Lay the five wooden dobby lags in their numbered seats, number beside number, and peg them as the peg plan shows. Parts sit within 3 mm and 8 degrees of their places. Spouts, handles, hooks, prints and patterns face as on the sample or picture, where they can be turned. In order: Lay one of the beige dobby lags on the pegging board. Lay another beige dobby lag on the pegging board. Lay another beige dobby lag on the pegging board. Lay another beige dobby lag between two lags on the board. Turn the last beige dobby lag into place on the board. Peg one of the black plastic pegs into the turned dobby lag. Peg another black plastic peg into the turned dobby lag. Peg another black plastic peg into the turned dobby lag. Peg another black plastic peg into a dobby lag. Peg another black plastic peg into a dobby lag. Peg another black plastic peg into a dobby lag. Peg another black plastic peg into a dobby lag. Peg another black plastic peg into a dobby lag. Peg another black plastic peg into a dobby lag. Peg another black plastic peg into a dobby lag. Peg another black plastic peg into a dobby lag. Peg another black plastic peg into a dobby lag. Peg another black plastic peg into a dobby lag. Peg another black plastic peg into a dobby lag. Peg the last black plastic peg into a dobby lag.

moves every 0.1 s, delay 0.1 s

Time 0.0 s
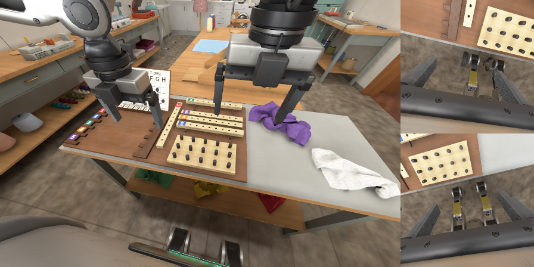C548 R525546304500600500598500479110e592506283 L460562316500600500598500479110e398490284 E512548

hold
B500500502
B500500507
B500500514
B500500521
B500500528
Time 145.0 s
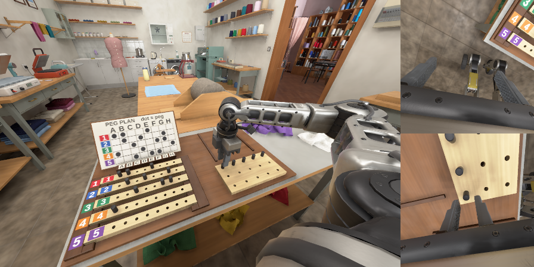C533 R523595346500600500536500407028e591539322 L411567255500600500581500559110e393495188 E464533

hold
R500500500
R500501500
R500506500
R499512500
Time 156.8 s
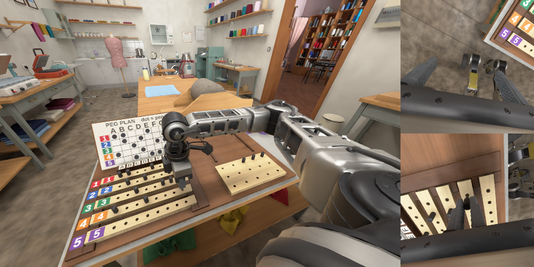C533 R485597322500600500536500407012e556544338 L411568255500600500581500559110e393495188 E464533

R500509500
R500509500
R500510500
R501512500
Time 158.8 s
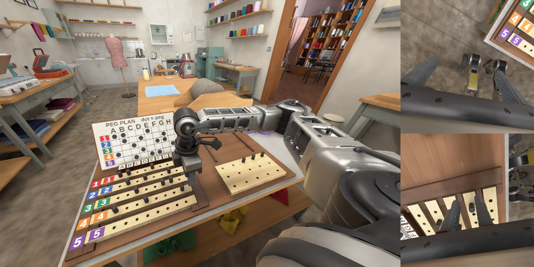C533 R494595326500600500536500407028e563543336 L411568255500600500581500559110e393495188 E464533

R546500525
R547500525
R547500525
R546500525
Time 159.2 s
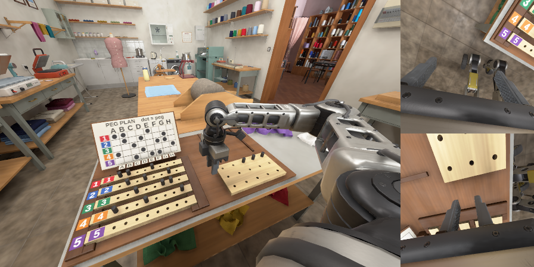C533 R514594337500600500536500407028e583540328 L411568255500600500581500559110e393495188 E464533

R546500525
R546501525
R545501525
R543501523
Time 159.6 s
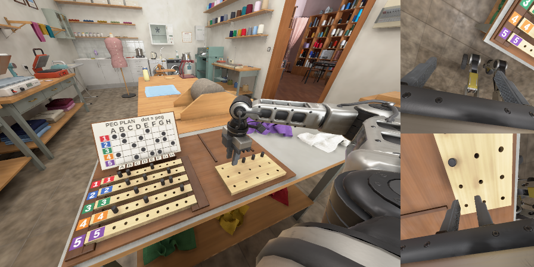C533 R534595348500600499536500407028e597537317 L411568255500600500581500559110e393495188 E464533

R534504518
R522506512
R511505506
hold
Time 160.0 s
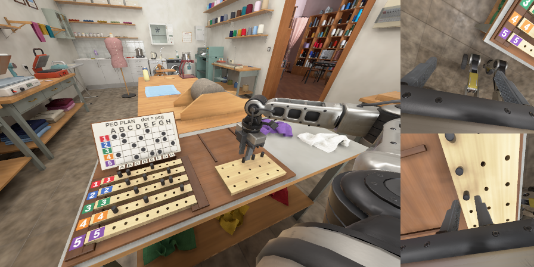C533 R547596355500600499535500407028e603535310 L411568255500600500581500559110e393495188 E464533

hold
hold
R499506500
R499513500
R500516500
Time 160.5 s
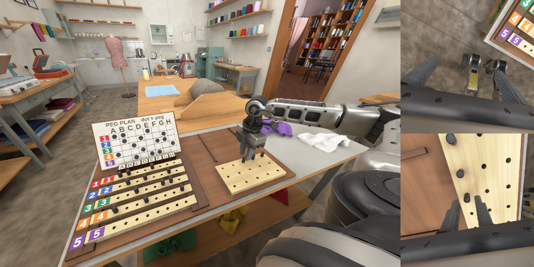C533 R547597355500600500536500407028e603535310 L411568255500600500581500559110e393495188 E464533

R500514500
R500508500
hold
R500500500
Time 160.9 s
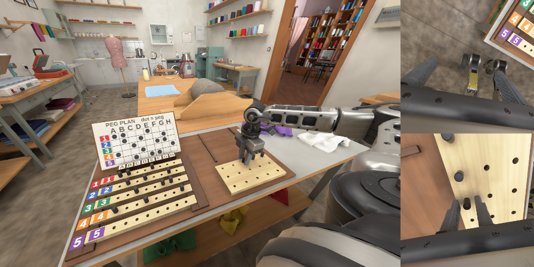C533 R547603355500600500536500407028e602536311 L411568255500600500581500559110e393495188 E464533

R500500500501500500472
hold
R500500500500500500500
hold
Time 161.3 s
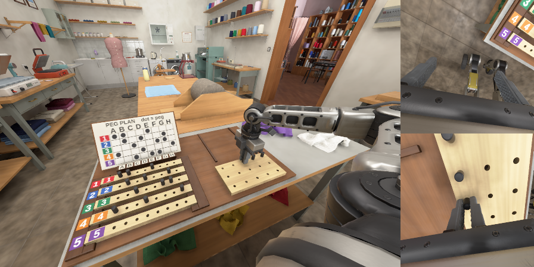C533 R547603355500600500536500407012e603536311 L411568255500600500581500559110e393495188 E464533

R500498500
R500489500
R498478498
R487473492
R474476484
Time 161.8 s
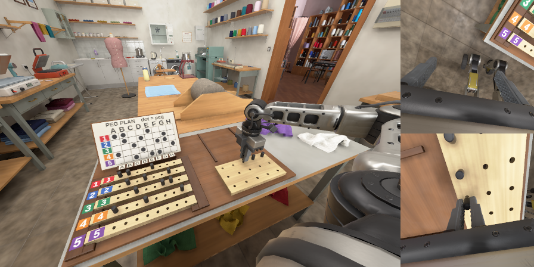C533 R546598355500600500536500407012e603535310 L411568255500600500581500559110e393495188 E464533

R463485477
R456495472
R452500470
R452501470e471506527
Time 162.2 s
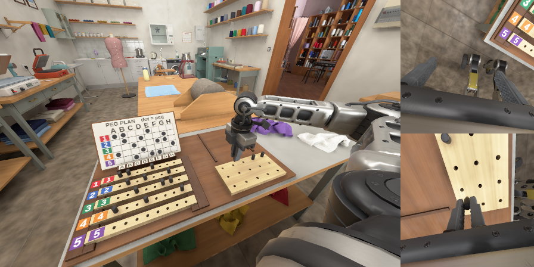C533 R532591346500600501536500407012e598537316 L411568255500600500581500559110e393495188 E464533

R452500470e465502528
R452499470e461505527
R452500470e455506526
R452501470
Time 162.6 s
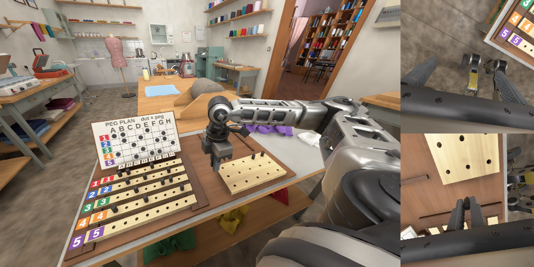C533 R511590333500600501536501407012e583539328 L411567255500600500581500559110e393494188 E464533

R452500470
R452500470
R452500470
R452500470
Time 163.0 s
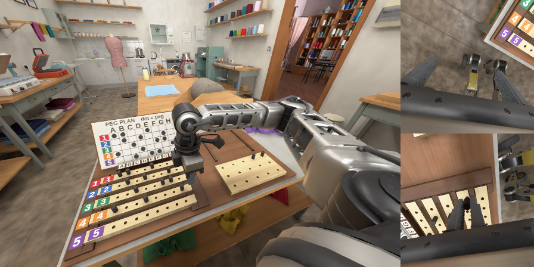C533 R490590320500600500536500407012e560541337 L411567255500600500581500559110e393494188 E464533

R452500471
R452500471e444499497
R453501470
R456503472
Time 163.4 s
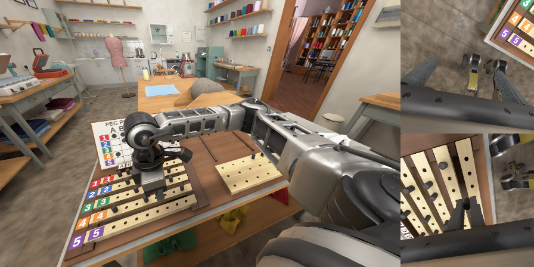C533 R469591307500600500535500406012e534542338 L411567255500600500581500559110e393494188 E464533

R469510480
R484516490
R495513497
hold
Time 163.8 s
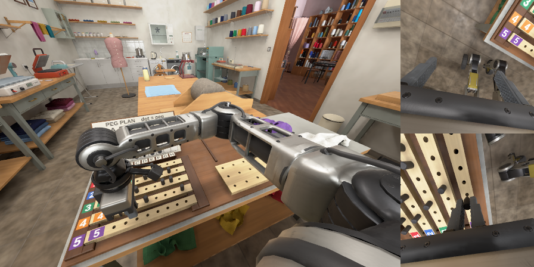C533 R456595298500600501535501406012e518544334 L411568255500600500581500559110e393495188 E464533

hold
hold
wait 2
R501500501
hold
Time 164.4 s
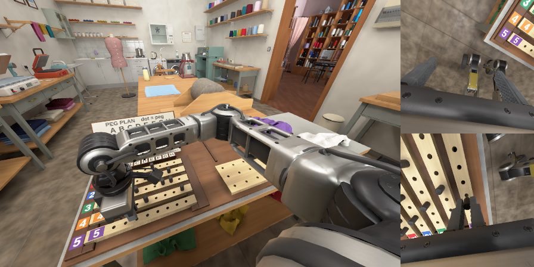C533 R456596298500600500536500407012e518545334 L411568255500600500581500559110e393495188 E464533

hold
hold
R499504500
R499508501
R500510501
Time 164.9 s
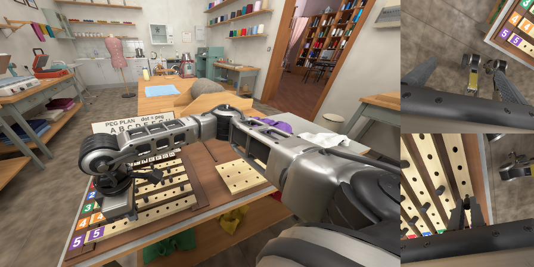C533 R456597298500600500536501407012e518545334 L411568255500600500581500559110e393495188 E464533

R500509500
R500510500
R500512500
R500513500
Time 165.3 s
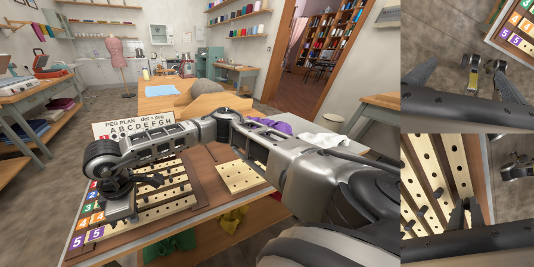C533 R455601299499600501536501407012e518547334 L411568255500600500581500559110e393495188 E464533

R501514500
R501512500
hold
R501509500499500499500
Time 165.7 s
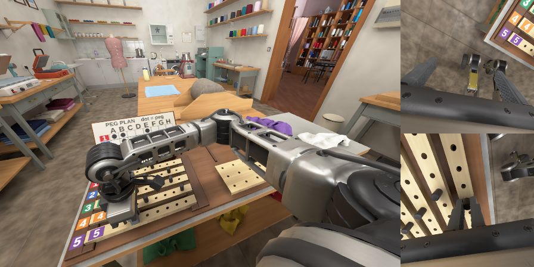C533 R455602299499600501536501407012e519548334 L411568255500600500581500559110e393495188 E464533

hold
hold
R501505500
R501502500500500499516
R501501500
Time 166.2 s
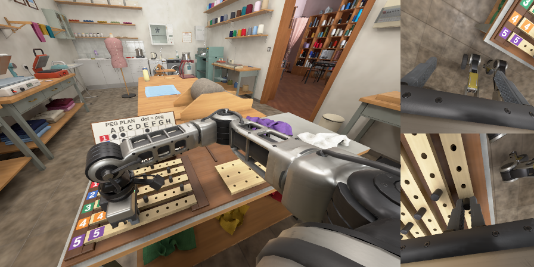C533 R455602299499600500536500407012e519548334 L411568255500600500581500559110e393495188 E464533

hold
hold
R500498500
R500489500
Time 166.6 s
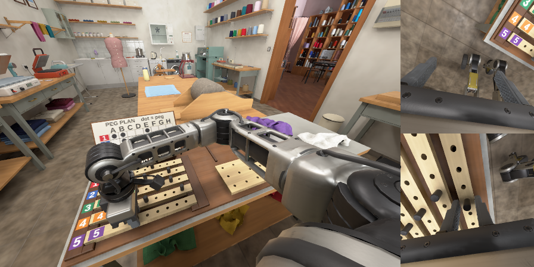C533 R456603299500600500536500407028e519548333 L411568255500600500581500559110e393495188 E464533

R502480501
R515479509
R531484519
R542491525
